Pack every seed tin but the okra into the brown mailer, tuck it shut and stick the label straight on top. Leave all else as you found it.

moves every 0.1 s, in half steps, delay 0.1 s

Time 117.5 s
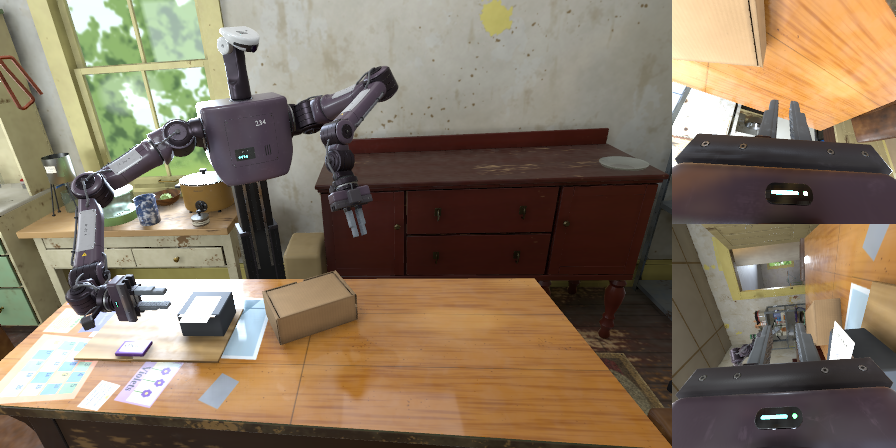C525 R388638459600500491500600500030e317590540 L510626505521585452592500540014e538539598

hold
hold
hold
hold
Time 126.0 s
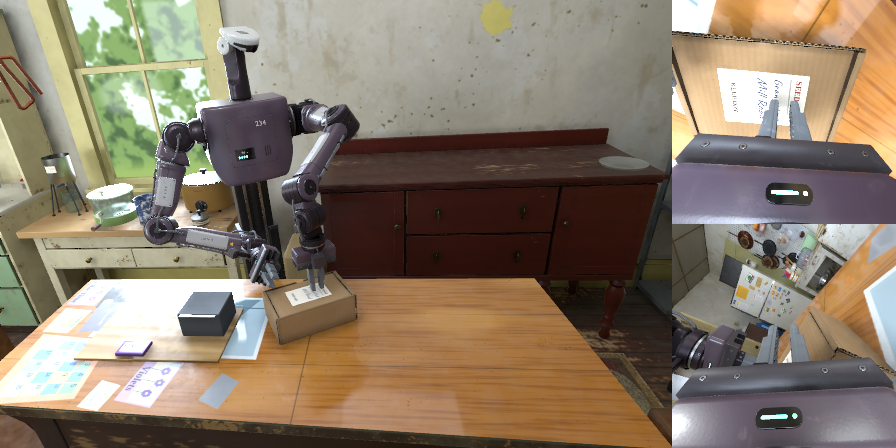C525 R448648489539500408452586480014e353631552 L477658492500600500592500540014e504559560

R452468509499500498540e429472505 L468518496
R446472488500500500539 L486530499
R444474477 L498524501
R449476477 L504506505
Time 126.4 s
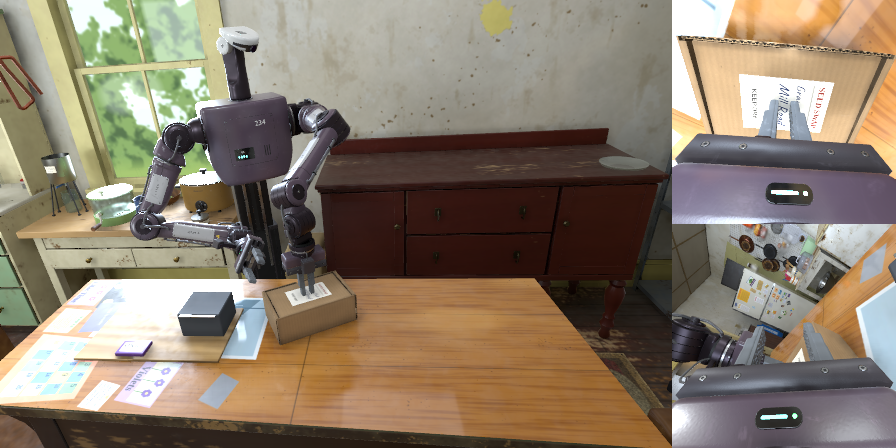C525 R434640488539500408453586480054e339626554 L470661490500600500592500540014e497562557

R470486489 L498492504
L490478501
L473480496502500499500
L464498494
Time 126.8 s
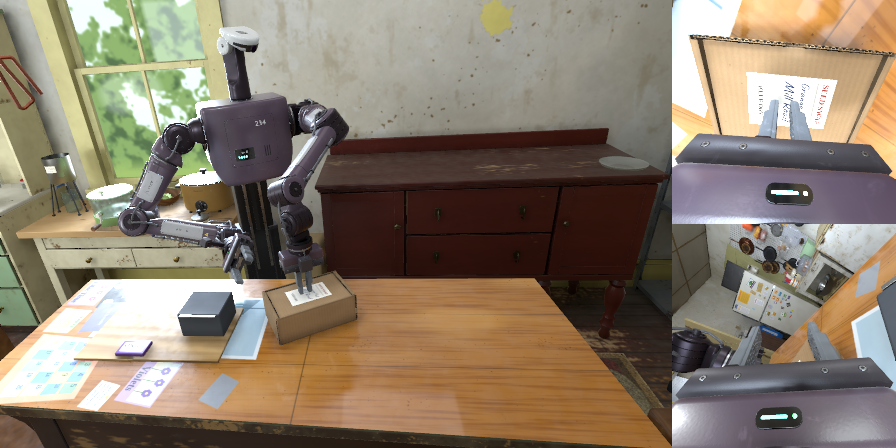C525 R430638486539500408453586480060e335623553 L468658488500600500592500540014e496561557

L469518497
L487530503
L501522507
hold
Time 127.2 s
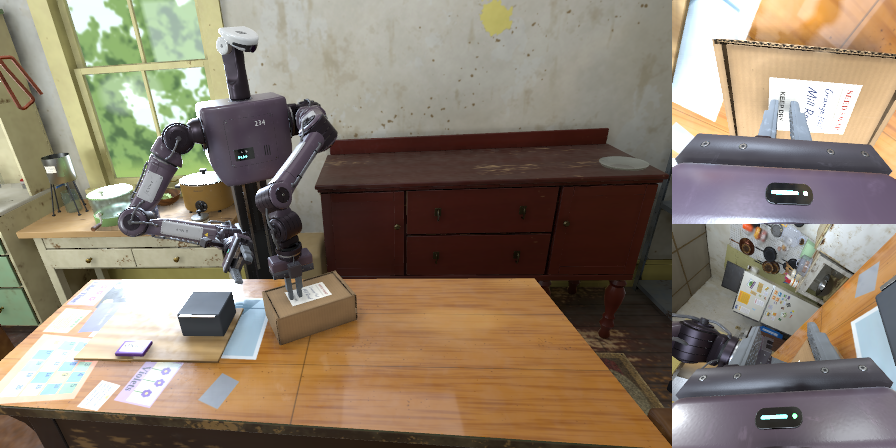C525 R430638486539500408453586480060e335623554 L462661486501600500592499540014e488564555

hold
hold
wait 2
R501502502
R498502501
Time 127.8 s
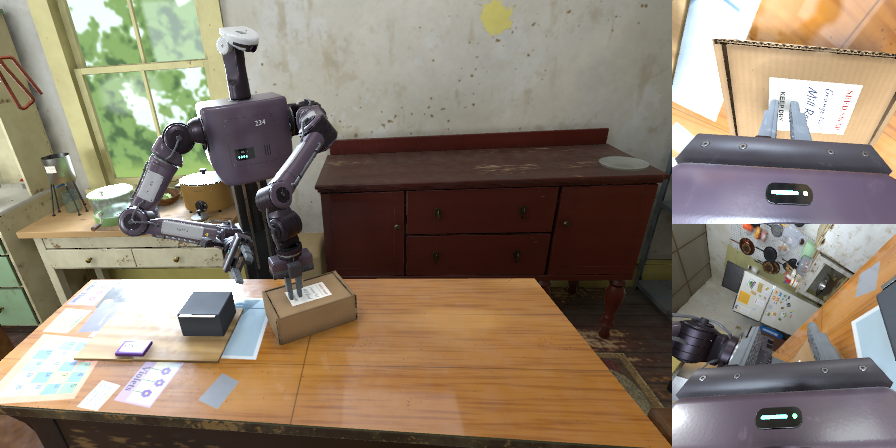C525 R430638486539500408453586480060e335623553 L462661486500600500592500540014e488564555

R498502501
R501502502
hold
hold
L510470512
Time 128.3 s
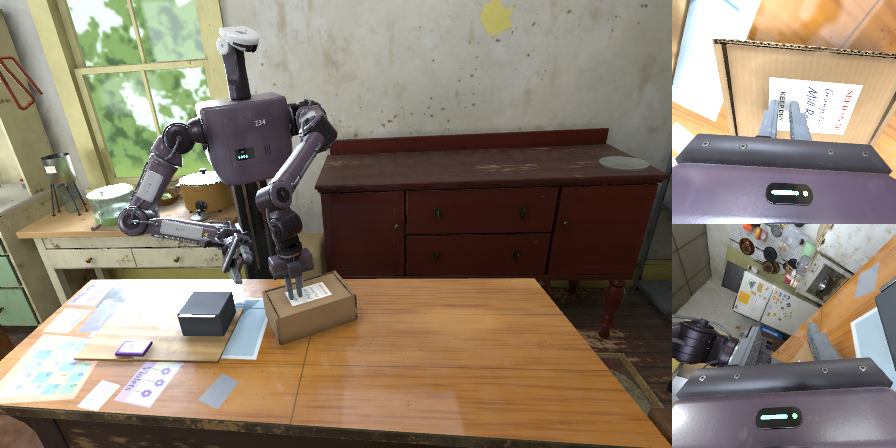C525 R430638486539500408453586480060e334623553 L462661486500600500592500540014e488564555

L517430514500500500540e483454501
L532414520500500500540
L543420526500500500540
L554428530500500500540
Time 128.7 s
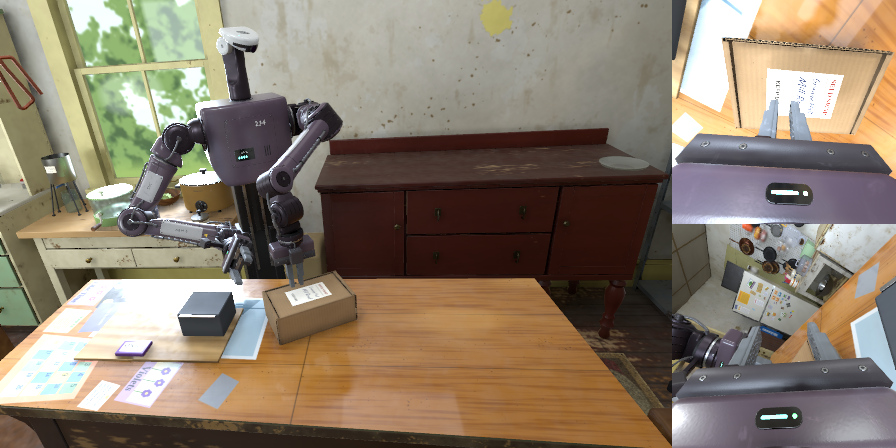C525 R430639485539500408453586480060e334623553 L465649487501600500592500539014e494555557

L563434531500500500540
L565436531501500502535
L561440529
L538464520
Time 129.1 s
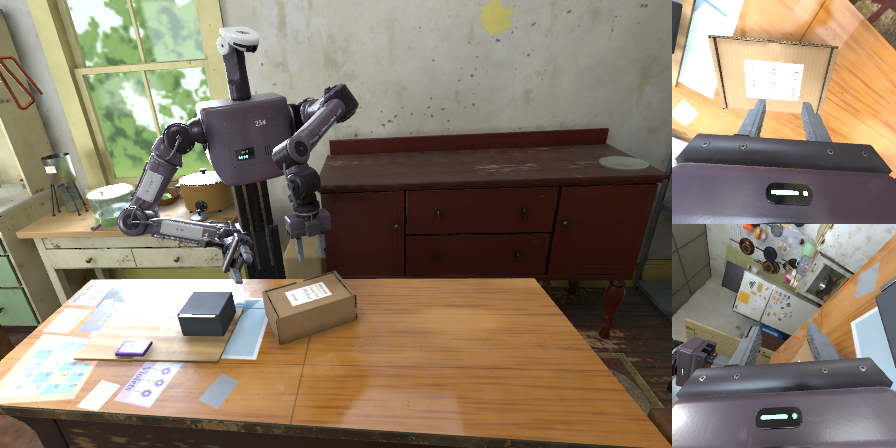C525 R430638486539500408453586480060e334623553 L479632493500600500592500539054e508542566

L512490511
hold
L501502504
hold
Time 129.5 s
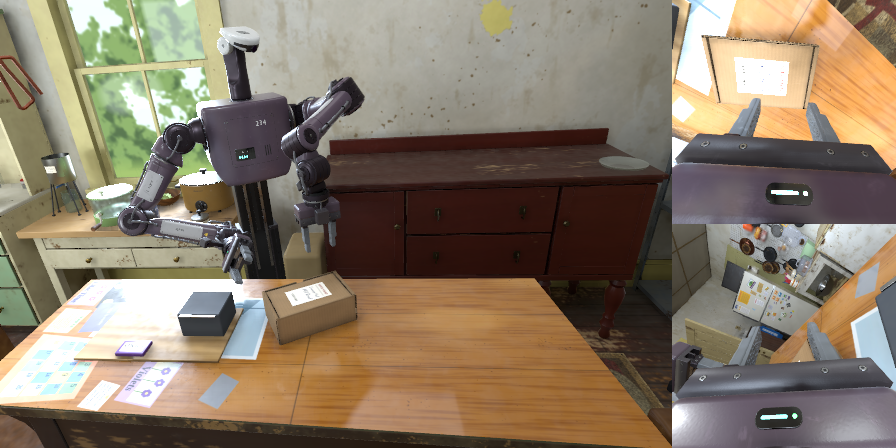C525 R429638486539500408453586480060e334623553 L482628495500600500592500539060e509541567

hold
hold
hold
L502500506
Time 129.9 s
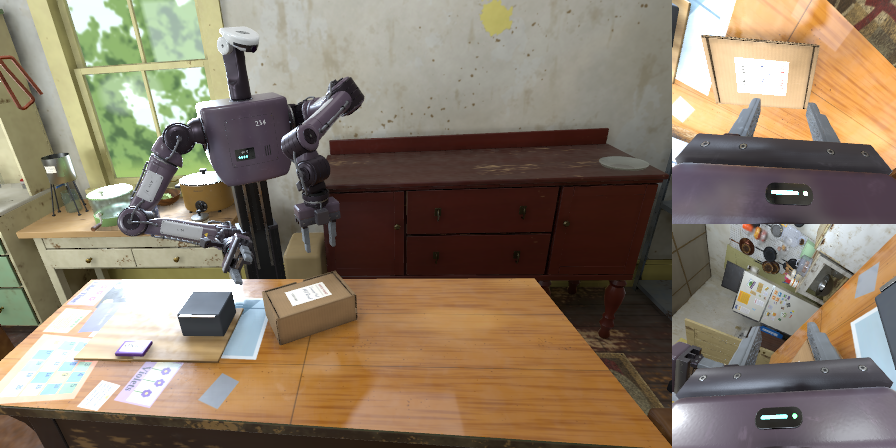C525 R430638486539500408453586480060e334623553 L482628495500600500592500539060e509541567

hold
hold
hold
hold
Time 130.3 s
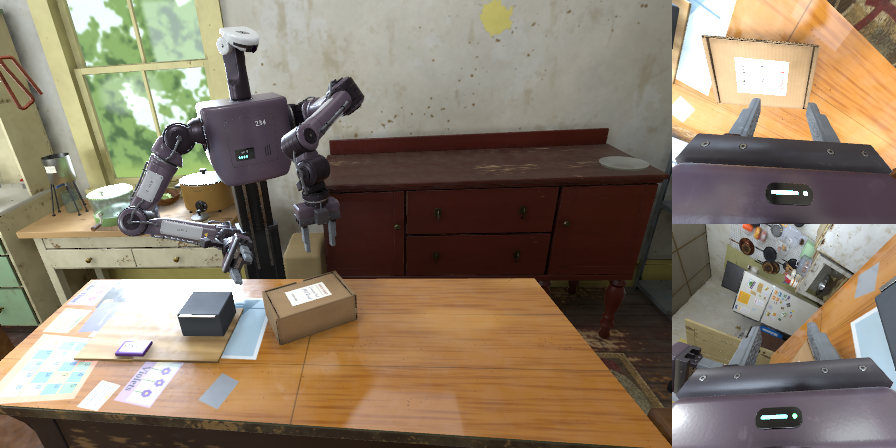C525 R430638486539500408453586480060e334623553 L482628495500600500592500539060e509541567

hold
hold
hold
hold
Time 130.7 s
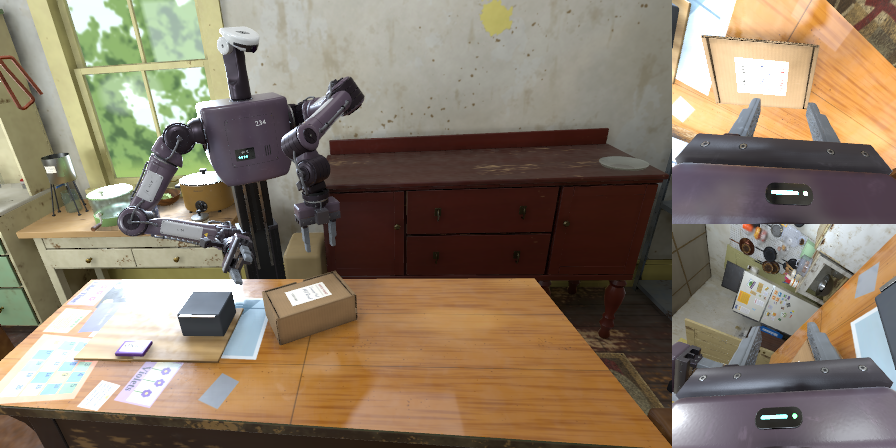C525 R430638486539500408453586480060e334623553 L482628495500600500592500539060e509541567

done
